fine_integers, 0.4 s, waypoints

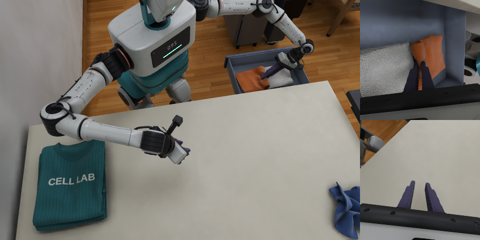R 457 -229 991, 1 42 -91, 100 -1 0, 30. L 381 456 720, -33 -52 -79, -43 -66 62, 9. Base. Camera 709 -456 1871, -35 30 -89, 68 73 -2
45669,-22912,99096,-19948,-19686,-4460,3027,38125,45637,71991,23869,-7094,-2404,859,0,0,0

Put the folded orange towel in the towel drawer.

45675,-22888,99097,-19949,-19686,-4457,3027,37885,45292,72401,23879,-7099,-2409,2559,-1,-3,0
